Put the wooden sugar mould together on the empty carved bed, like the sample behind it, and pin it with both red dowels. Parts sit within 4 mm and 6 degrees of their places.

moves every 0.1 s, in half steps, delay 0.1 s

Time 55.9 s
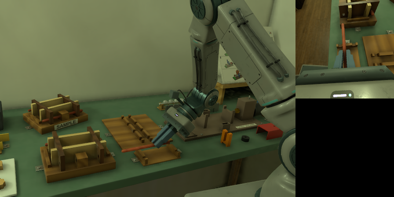C521 R513616443434568468456500590009e539501417

R450510480
R477504488
R493500497
hold
hold
R494500498
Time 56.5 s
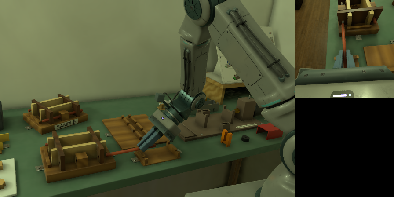C521 R506617440434568468456500590009e537501415

R487500495498502499500
R483500493
R482500491
R479500489
R473500487
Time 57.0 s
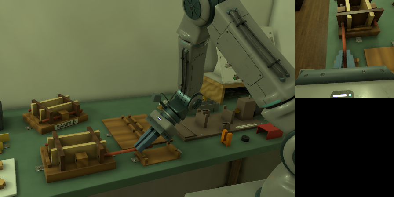C521 R502617439434568468457501590009e536501413

R462500482
R452498476
R444498473e481500468
R446500474
R452500476
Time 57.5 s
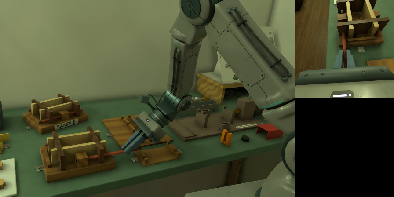C521 R491617433434568468457501590009e532501407

R462500482
R477498488
hold
hold
hold
